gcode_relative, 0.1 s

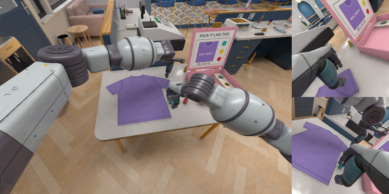R 572 -187 119, 0 0 -100, 100 7 0, 43, tips 22 26 153, 30 89 154, 5 91 154. L 843 -225 107, 1 1 -100, -90 43 0, 40, tips 22 -28 153, 30 -88 154, 6 -89 154. Base. Head -5 50. Camera 201 -7 621, 64 -6 -77, -9 -100 0

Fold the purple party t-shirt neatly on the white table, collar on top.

T1 G91 G1 X0.0 Y2.6 Z-4.3 A-0.1 B0.0 C0.5 S35.7
T1 M100 (thumb) 0.0 -7.5 1.1
T1 M100 (index) 0.4 4.3 1.1
T1 M100 (middle) 0.1 1.8 1.0
T2 G91 G1 X0.4 Y0.4 Z-5.4 A0.0 B0.0 C-0.3 S37.1
T2 M100 (thumb) 0.1 -6.3 -1.0
T2 M100 (index) -0.9 4.6 -0.1
T2 M100 (middle) 0.0 1.6 0.0
